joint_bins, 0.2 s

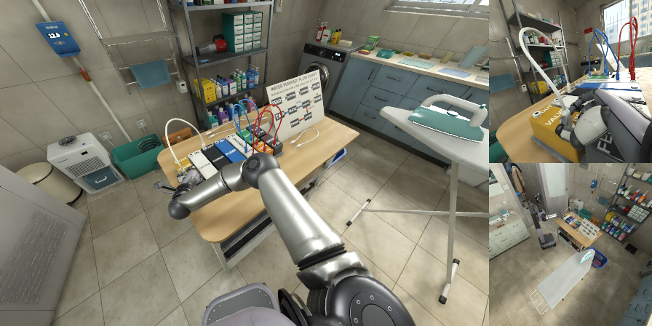R joints 92 1 55 86 21 85 10, 605 80 850, 81 37 -46, 49 -86 17, 3, tips 19 28 91, 16 48 91, 6 38 53, -8 36 47. Torso joints 703. Base. Head -18 48. Camera 124 -26 1375, 64 -21 -74, -31 -95 0

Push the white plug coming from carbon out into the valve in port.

126 126 126 125 127 130 128 0 128 128 128 128 128 128 128 128 128 128 128 128 128 128 128 128 128 128
